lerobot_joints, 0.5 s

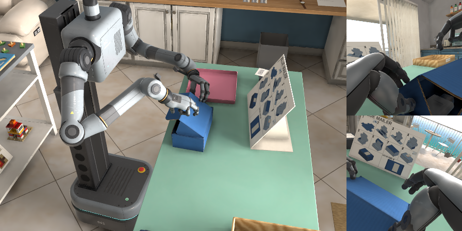R joints 9 51 -29 137 31 -67 56, 486 -110 981, 2 33 -94, 99 15 7, 80, tips 17 -1 123, 28 95 125, 6 95 124, -13 40 67. L joints -7 32 -16 118 79 -34 -16, 504 86 905, 15 -74 -66, -81 29 -51, 32, tips 17 -20 123, 25 -68 124, 6 -68 125, -13 -41 65. Torso joints 691. Base. Camera 822 -1305 1985, -24 73 -64, 96 29 -2
{"right_j1.pos": 9.5, "right_j2.pos": 51.3, "right_j3.pos": -29.4, "right_j4.pos": 137.4, "right_j5.pos": 31.0, "right_j6.pos": -66.9, "right_j7.pos": 56.1, "right_grip.pos": 83, "right_thumb_x.pos": 16.8, "right_thumb_y.pos": -1.4, "right_thumb_z.pos": 123.5, "right_index_x.pos": 28.0, "right_index_y.pos": 95.0, "right_index_z.pos": 124.9, "right_middle_x.pos": 5.6, "right_middle_y.pos": 95.2, "right_middle_z.pos": 124.4, "right_ring_x.pos": -13.1, "right_ring_y.pos": 40.4, "right_ring_z.pos": 66.6, "left_j1.pos": -6.9, "left_j2.pos": 32.2, "left_j3.pos": -15.9, "left_j4.pos": 118.0, "left_j5.pos": 78.9, "left_j6.pos": -34.1, "left_j7.pos": -15.7, "left_grip.pos": 33, "left_thumb_x.pos": 16.7, "left_thumb_y.pos": -20.0, "left_thumb_z.pos": 123.0, "left_index_x.pos": 25.4, "left_index_y.pos": -68.0, "left_index_z.pos": 124.5, "left_middle_x.pos": 5.6, "left_middle_y.pos": -68.3, "left_middle_z.pos": 124.6, "left_ring_x.pos": -13.2, "left_ring_y.pos": -40.7, "left_ring_z.pos": 65.3, "t1.pos": 691.4, "forward.pos": 0.0, "left.pos": 0.0, "turn_left.pos": 0.0}

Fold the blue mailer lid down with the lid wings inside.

{"right_j1.pos": 24.5, "right_j2.pos": 41.7, "right_j3.pos": -44.2, "right_j4.pos": 132.3, "right_j5.pos": 25.0, "right_j6.pos": -89.0, "right_j7.pos": 68.3, "right_grip.pos": 83, "right_thumb_x.pos": 16.9, "right_thumb_y.pos": -1.1, "right_thumb_z.pos": 123.6, "right_index_x.pos": 27.9, "right_index_y.pos": 94.4, "right_index_z.pos": 124.5, "right_middle_x.pos": 5.6, "right_middle_y.pos": 94.6, "right_middle_z.pos": 124.5, "right_ring_x.pos": -13.2, "right_ring_y.pos": 40.4, "right_ring_z.pos": 66.5, "left_j1.pos": -6.9, "left_j2.pos": 32.1, "left_j3.pos": -16.1, "left_j4.pos": 118.0, "left_j5.pos": 78.6, "left_j6.pos": -34.1, "left_j7.pos": -15.5, "left_grip.pos": 32, "left_thumb_x.pos": 16.9, "left_thumb_y.pos": -19.8, "left_thumb_z.pos": 123.1, "left_index_x.pos": 25.4, "left_index_y.pos": -68.0, "left_index_z.pos": 124.5, "left_middle_x.pos": 5.6, "left_middle_y.pos": -66.3, "left_middle_z.pos": 124.0, "left_ring_x.pos": -13.2, "left_ring_y.pos": -40.7, "left_ring_z.pos": 65.4, "t1.pos": 691.3, "forward.pos": 0.0, "left.pos": 0.0, "turn_left.pos": 0.0}
